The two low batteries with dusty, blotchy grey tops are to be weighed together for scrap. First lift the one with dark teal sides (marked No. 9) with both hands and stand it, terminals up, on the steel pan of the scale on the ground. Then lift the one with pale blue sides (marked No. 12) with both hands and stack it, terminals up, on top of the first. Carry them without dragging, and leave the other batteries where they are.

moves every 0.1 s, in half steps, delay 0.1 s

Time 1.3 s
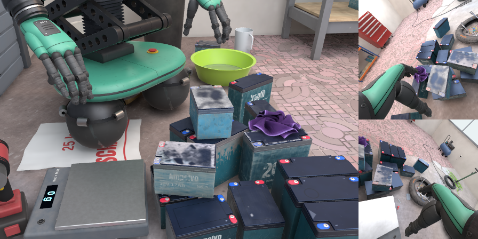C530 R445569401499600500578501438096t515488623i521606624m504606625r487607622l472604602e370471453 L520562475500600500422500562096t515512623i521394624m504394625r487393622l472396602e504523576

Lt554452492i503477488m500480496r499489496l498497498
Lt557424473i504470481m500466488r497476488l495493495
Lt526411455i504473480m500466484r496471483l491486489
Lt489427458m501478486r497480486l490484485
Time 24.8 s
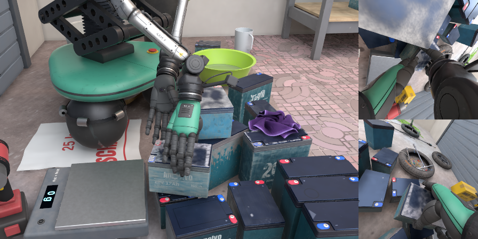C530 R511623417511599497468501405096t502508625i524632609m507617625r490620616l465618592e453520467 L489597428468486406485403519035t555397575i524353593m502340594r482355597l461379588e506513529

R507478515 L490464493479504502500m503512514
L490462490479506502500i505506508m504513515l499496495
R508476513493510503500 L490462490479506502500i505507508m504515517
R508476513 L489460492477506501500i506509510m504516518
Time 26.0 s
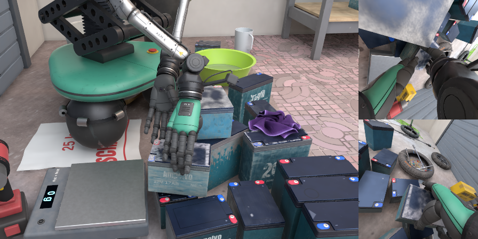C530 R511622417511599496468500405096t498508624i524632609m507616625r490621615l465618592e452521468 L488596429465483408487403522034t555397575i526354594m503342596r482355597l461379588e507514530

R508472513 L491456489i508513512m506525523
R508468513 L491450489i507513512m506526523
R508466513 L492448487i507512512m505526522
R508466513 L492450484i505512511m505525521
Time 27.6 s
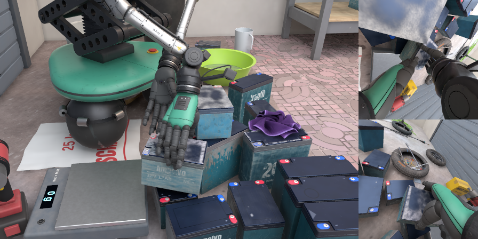C530 R508618417512599495456501410096t496508623i524632609m507617625r491621615l466618592e448522469 L487591432461480410489404526027t555397574i530363603m503347602r482355597l461379588e517517539

R485474507496534499500 L483470503476508503500i497495496
R474498502497532500500t515511499 L490498518486508502500i497493493m498495496l499496495
R475500497497530500500t510502500 L493500517490508503500i497493493m495485488
R476494496498528499500 L491498516490508503500m495485488
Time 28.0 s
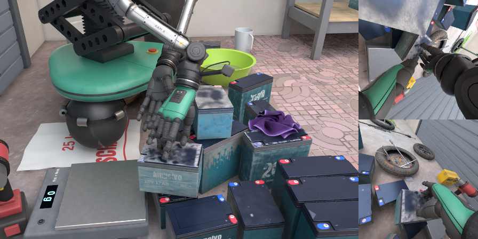C530 R504614417512599490438499422055t511543622i524632609m504593629r487598623l465618592e448522471 L483587434457469415493407537021t555397575i528359599m509363616r482355597l461381590e516516537

R475494497498526499500t501500500m500498500 L491498516493506503500m497490491
R477496498500524497500 L491498513494506501500t500499500m499493493
R487498498 L496498509497504500500m499495495e497504508
R496498499500506500500 Le498504506
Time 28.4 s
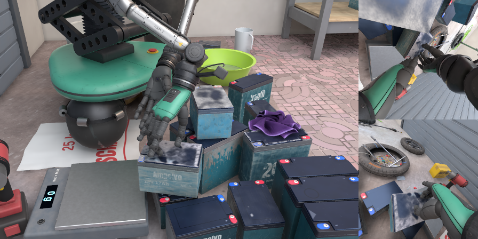C530 R499614417511599487425500434054t515543622i524632609m504592629r487598623l465618592e449522472 L481587437453465419497409542029t556396574i527356597m505349604r482355597l461380588e516516537

L500498500
hold
R501496498
hold
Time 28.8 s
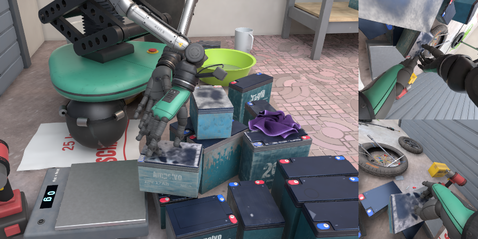C530 R499614417510599487424500435054t515543622i524632609m504591629r487598623l465618592e449522472 L481587437453465419497409542030t556396574i527356597m504347602r482355597l461379588e515517538

R501494498 L501496498
R501494498
hold
R501496498
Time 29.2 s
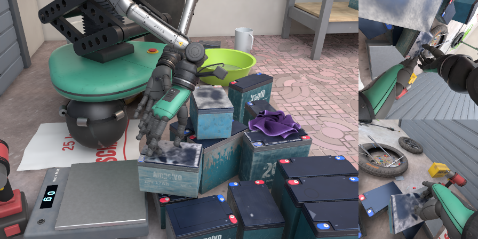C530 R499613416510599487424500435054t515543622i524632609m504591629r487598623l465618592e449522472 L481587437453465419497409542030t556396574i527356597m504347602r482355597l461379588e516517538

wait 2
Lt526514497m500507507l499496496
Lt529516496
Lt530519495m500507506l499497496
Lt526522492l500500499
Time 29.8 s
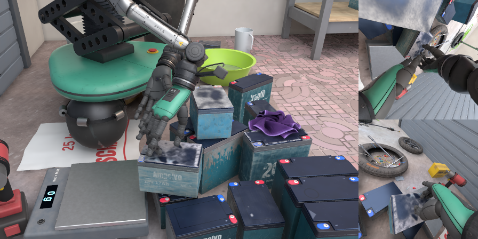C530 R499613416510599487424500435054t515543622i524632609m504591629r487598623l465618592e449522472 L481587437453465419497409542036t574405573i527356597m504352607r482355597l460377585e516517538

L500498500t524524491m500501501l500501501
Lt522527490
Lt519530488
Lt515530487
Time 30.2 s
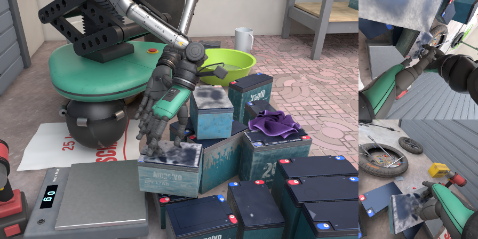C530 R499613416510599487424500435054t515543622i524632609m504591629r487598623l465618592e449522472 L481586437453465419497409542062t605432563i527356597m504354609r482355597l460377585e516517538

Lt511530487
Lt508530486
Lt504530485
Lt501530485
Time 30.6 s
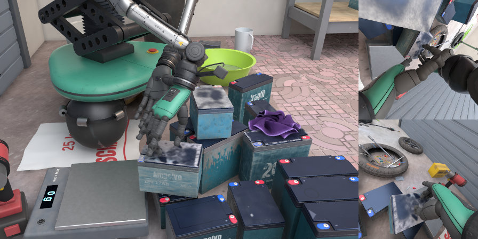C530 R499613416510599487424500435054t515543622i524632609m504591629r487598623l465618592e449522472 L481586437453465419497409542096t621468547i527356597m504355610r482355597l460377585e516517538

Lt499522489
hold
hold
Lt500501499
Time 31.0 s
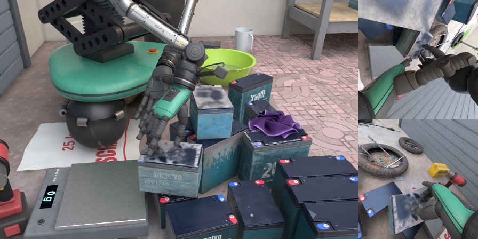C530 R499613416510599487424500435054t515543622i524632609m504591629r487598623l465618592e449522472 L481586437453465419497409542096t622498533i527356597m504355610r482355597l460377585e516517538

hold
hold
Rt500481503m500512498r500515496
Rt502474503m500516498
Rt502461504m500516498r499515495
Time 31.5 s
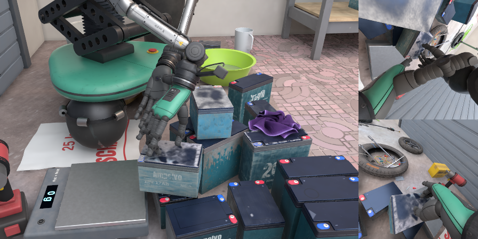C530 R499613416510599487424500435065t515535624i524632609m504597629r487606622l465618592e449522472 L481586437453465419497409542096t622498532i527356597m504355610r482355597l460377585e516517538

Rt501468501m500516497r499511495
Rt499474498m500513495r499508497
Rt499482496m500510496
hold
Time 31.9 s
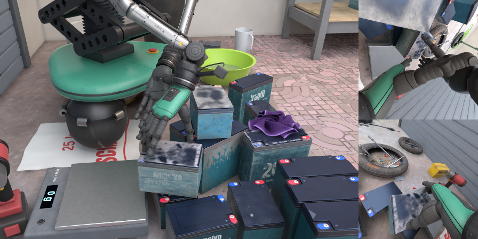C530 R499613416510599487424500435096t516496625i524632609m504617624r486620616l465618592e449522472 L481586437453465419497409542096t622498532i527356597m504355610r482355597l460377585e516517538

hold
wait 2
R500500500
R499502502
hold
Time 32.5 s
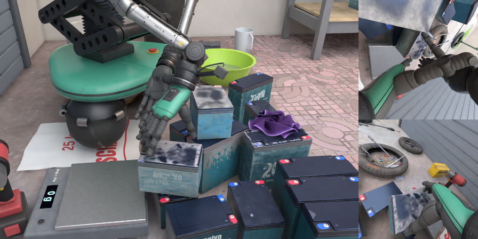C530 R499613416510599487424500435096t515488623i524632609m504620623r486621616l465618592e449522472 L481586437453465419497409542096t622498532i527356597m504355610r482355597l460377585e516517538

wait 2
Lt501494503
Lt501485508
Lt500481509
Lt498478511
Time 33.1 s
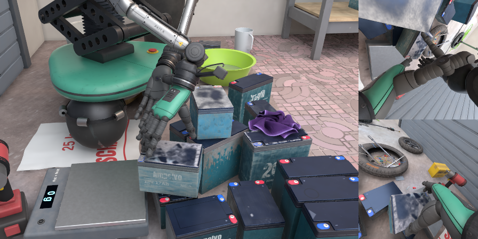C530 R499614417510599487424500435096t515488623i524632609m504620623r486621616l465618592e449522472 L481586437453465419497409542096t623492535i527356597m504355610r482355597l460377585e516517538

Lt493469515
Lt491471515
Lt488472514
Lt485474512
